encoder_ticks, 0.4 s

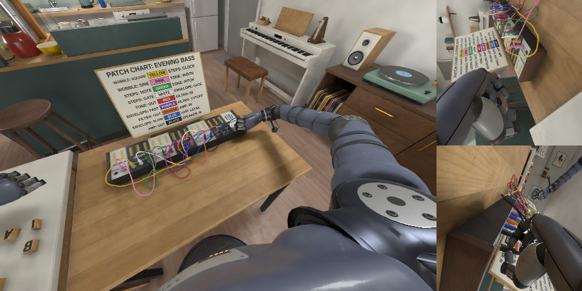R joints 61 55 -86 53 -11 69 -8, 619 -331 81, 78 51 -37, -54 84 0, 0, tips 17 35 106, 19 56 108, 7 45 62, -11 43 56, -22 42 51. L joints 2 102 -27 105 -18 24 42, 506 439 176, 70 12 -71, -18 98 -1, 11, tips 17 -28 106, 17 -65 108, 6 -44 74, -10 -40 66, -22 -40 60. Torso joints 659. Base. Camera 120 -28 605, 58 -24 -78, -38 -93 0
2744,2675,1067,2653,1927,2830,1956,0,17,35,106,19,56,108,7,45,62,-11,43,56,-22,42,51,2073,3210,1742,3242,1842,2319,2527,11,17,-28,106,17,-65,108,6,-44,74,-10,-40,66,-22,-40,60,659,0,0,2048

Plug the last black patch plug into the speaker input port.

2730,2646,1070,2593,1931,2859,1938,0,21,54,95,23,39,97,7,45,63,-11,43,56,-22,42,51,2059,3209,1757,3241,1834,2318,2536,11,18,-28,107,17,-65,108,6,-44,74,-10,-40,66,-22,-40,60,659,0,0,2048
